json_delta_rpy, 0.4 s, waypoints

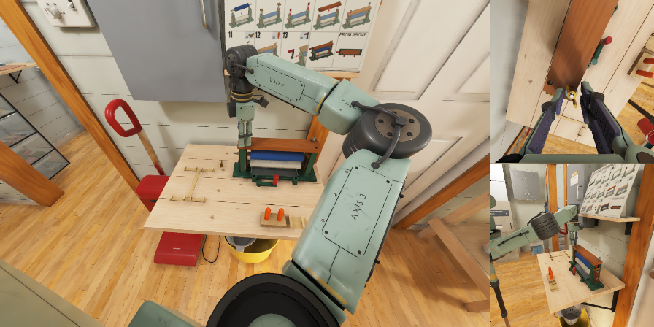R 694 217 192, 1 0 -100, -77 -63 -1, 29. Base. Head 21 43. Camera 233 30 539, 68 26 -69, 36 -93 0

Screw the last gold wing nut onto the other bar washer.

{"arm": {"position": {"x": -13.5, "y": 3.2, "z": 26.9}, "rotation": {"roll": 0.4, "pitch": -2.7, "yaw": 9.1}, "grip": 0.13}, "base": {"forward": 0.0, "left": -0.1, "turn_left": 0.0}, "head": {"pan": -0.1, "tilt": -0.1}}
